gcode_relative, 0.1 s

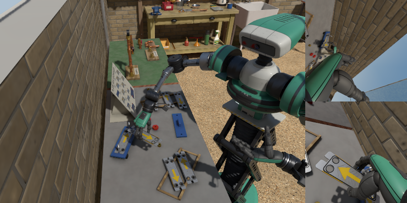R 513 -297 138, -1 3 -100, 97 25 0, 51, tips 15 13 125, 23 79 125, 6 79 126, -10 42 56, -22 41 52. L 394 210 448, 8 -64 77, -62 57 54, 96, tips 15 12 123, 21 -106 124, 4 -106 125, -13 -107 122, -28 -104 102. Base. Camera 1022 481 1028, -48 -66 -58, -80 60 -2

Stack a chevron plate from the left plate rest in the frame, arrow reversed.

T1 G91 G1 X6.7 Y-13.2 Z-0.3 A-0.1 B0.0 C-6.6 S36.5
